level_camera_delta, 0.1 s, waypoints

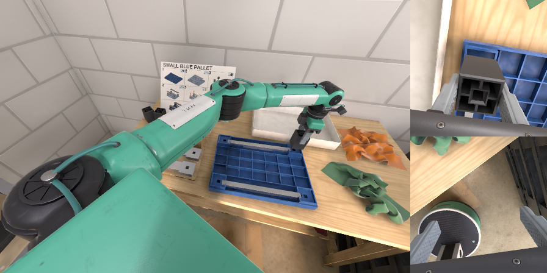R 603 378 75, 0 100 0, 78 0 -63, 110. L 418 506 491, -1 100 -1, -19 -1 -98, 49. Base. Head 39 46. Camera 1422, 0 72 70, 100 0 0

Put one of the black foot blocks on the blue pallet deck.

R498499500500500500500 L503506499500500499490 B500500500 E497501
